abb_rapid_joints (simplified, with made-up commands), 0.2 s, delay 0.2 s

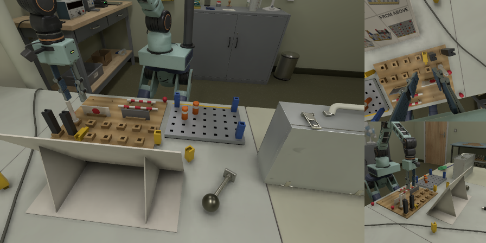R joints 8 39 -5 77 3 66 -21, 598 -109 184, -2 -1 -100, 15 -99 0, 46. Torso joints 279. Base. Camera 1054 395 533, -76 -18 -63, -26 97 3
MoveAbsJ [7.6,38.8,-4.7,76.7,2.6,65.5,-21.1], v10, fine, tool0;
g_MoveTo 46.2;
Set_torso [278.6];
Set_base [0.0,0.0,0.0];

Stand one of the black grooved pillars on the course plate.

MoveAbsJ [10.6,43.7,-4.5,68.3,3.2,67.7,-23.9], v200, fine, tool0;
